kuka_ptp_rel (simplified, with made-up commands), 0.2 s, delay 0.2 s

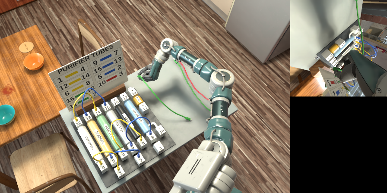R joints 63 76 -69 59 -45 81 -11, 546 -479 947, 80 37 -47, -59 65 -49, 0, tips 15 36 123, 16 58 124, 6 45 63, -10 42 56, -22 42 51. Torso joints 690. Base. Camera 132 190 2092, 25 -43 -87, -87 -49 -1

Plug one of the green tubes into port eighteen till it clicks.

PTP_REL {A1 -1.43, A2 -1.01, A3 0.16, A4 -1.39, A5 4.63, A6 1.03, A7 5.11}
